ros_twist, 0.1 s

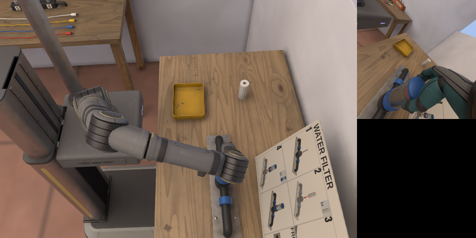R 463 -167 179, 1 -1 -100, 15 99 -1, 46, tips 13 8 104, 18 67 105, 3 67 105. Base. Camera 364 -583 1053, -4 55 -83, 100 -2 -6

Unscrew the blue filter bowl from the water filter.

twist: {linear: {x: -0.004, y: -0.003, z: 0.003}, angular: {x: 0.02, y: 0.00, z: 2.06}}
gripper: {position: 0.032}
thumb: {thumb_x: 0.000, thumb_y: 0.000, thumb_z: 0.000}
index: {index_x: 0.000, index_y: 0.000, index_z: 0.000}
middle: {middle_x: 0.000, middle_y: 0.000, middle_z: 0.000}
cmd_vel: {linear: {x: 0.000, y: 0.000}, angular: {z: 0.00}}
